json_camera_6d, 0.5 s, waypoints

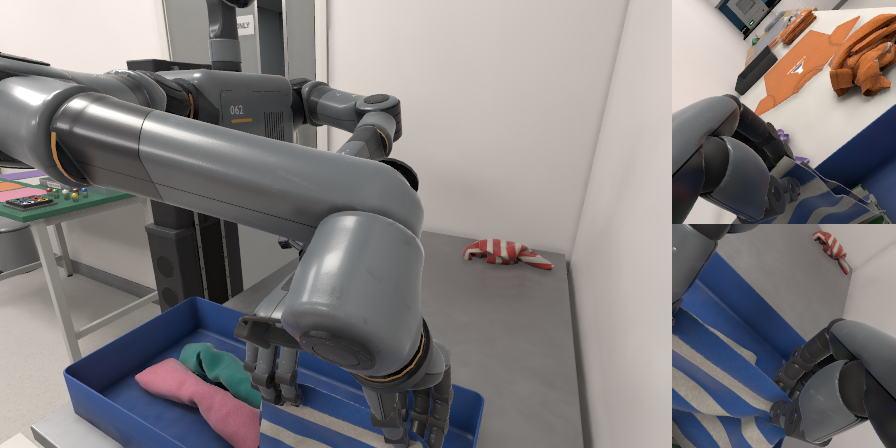R 64 204 358, 10 97 22, 47 -24 85, 0, tips 16 43 122, 25 59 124, 6 58 124, -13 54 121. L -64 181 416, -5 100 6, 48 -3 88, 1, tips 18 -41 122, 25 -58 124, 6 -58 124, -13 -55 121. Base. Camera 1260, 0 -95 -32
{"right": {"position": [0.064, 0.204, 0.358], "rotation": [-0.876, -0.023, 0.481, 0.472, -0.241, 0.848], "gripper": 0.000, "thumb": [0.016, 0.043, 0.122], "index": [0.025, 0.059, 0.124], "middle": [0.006, 0.058, 0.124], "ring": [-0.013, 0.054, 0.121]}, "left": {"position": [-0.064, 0.181, 0.416], "rotation": [-0.875, -0.072, 0.478, 0.481, -0.032, 0.876], "gripper": 0.001, "thumb": [0.018, -0.041, 0.122], "index": [0.025, -0.058, 0.124], "middle": [0.006, -0.058, 0.124], "ring": [-0.013, -0.055, 0.121]}, "base": [0.000, 0.000, 0.000]}

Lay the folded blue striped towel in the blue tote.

{"right": {"position": [0.098, 0.230, 0.431], "rotation": [-0.878, -0.018, 0.479, 0.475, -0.160, 0.865], "gripper": 0.000, "thumb": [0.019, 0.056, 0.116], "index": [0.024, 0.048, 0.120], "middle": [0.006, 0.053, 0.122], "ring": [-0.013, 0.054, 0.121]}, "left": {"position": [-0.032, 0.207, 0.489], "rotation": [-0.875, -0.074, 0.478, 0.483, -0.077, 0.872], "gripper": 0.000, "thumb": [0.019, -0.055, 0.116], "index": [0.023, -0.049, 0.120], "middle": [0.006, -0.054, 0.122], "ring": [-0.013, -0.055, 0.121]}, "base": [0.000, 0.000, -0.001]}
